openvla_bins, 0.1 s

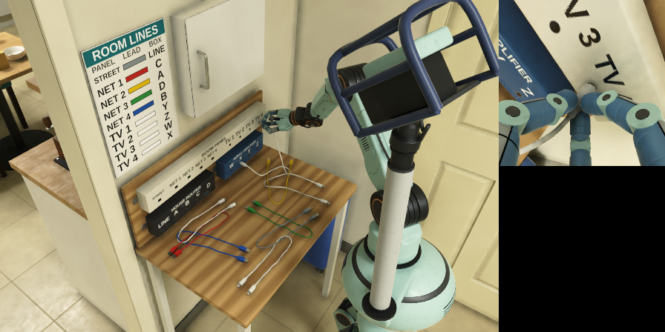R 68 -177 1748, -69 6 72, 31 -88 37, 6, tips 0 -13 147, 7 4 146, -11 5 147. Base. Camera 1200, -1 -76 -64

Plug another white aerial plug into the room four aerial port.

128 127 128 128 128 128 0 128 128 128 128 128 128 128 128 128 128 128 128
